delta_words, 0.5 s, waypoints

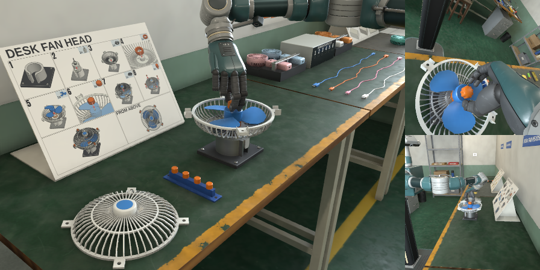R 76 341 896, 0 100 0, 26 0 -96, 39, tips 15 20 125, 23 73 125, 6 74 125, -10 40 66, -21 39 59. Base. Camera 478, 1 43 90, 100 -2 0

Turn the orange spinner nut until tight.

R right 5 down 1 away 4 cw 7 close 12t500506500i500495500m501494500r500500500l500500499 B500500500
